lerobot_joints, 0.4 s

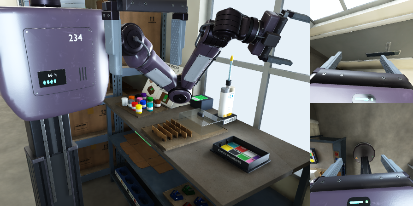R joints 164 -4 -137 89 -30 74 -166, 443 27 541, 0 0 -100, 0 -100 0, 110. L joints 8 46 29 130 -34 -87 141, 483 525 545, 64 74 -21, 34 -3 94, 110. Torso joints 814. Base. Camera 730 -206 608, -71 61 -35, 65 76 1
{"right_j1.pos": 164.2, "right_j2.pos": -4.4, "right_j3.pos": -137.0, "right_j4.pos": 89.0, "right_j5.pos": -29.6, "right_j6.pos": 74.5, "right_j7.pos": -166.1, "right_grip.pos": 100, "left_j1.pos": 8.5, "left_j2.pos": 46.0, "left_j3.pos": 29.3, "left_j4.pos": 129.8, "left_j5.pos": -33.7, "left_j6.pos": -87.0, "left_j7.pos": 141.0, "left_grip.pos": 100, "t1.pos": 814.3, "forward.pos": 0.0, "left.pos": 0.0, "turn_left.pos": 0.0}

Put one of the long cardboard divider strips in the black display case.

{"right_j1.pos": 164.2, "right_j2.pos": -4.4, "right_j3.pos": -137.0, "right_j4.pos": 89.0, "right_j5.pos": -29.6, "right_j6.pos": 74.4, "right_j7.pos": -166.1, "right_grip.pos": 100, "left_j1.pos": 2.9, "left_j2.pos": 28.7, "left_j3.pos": 50.2, "left_j4.pos": 122.4, "left_j5.pos": -40.7, "left_j6.pos": -100.2, "left_j7.pos": 141.3, "left_grip.pos": 100, "t1.pos": 814.1, "forward.pos": -0.2, "left.pos": 0.2, "turn_left.pos": 0.0}
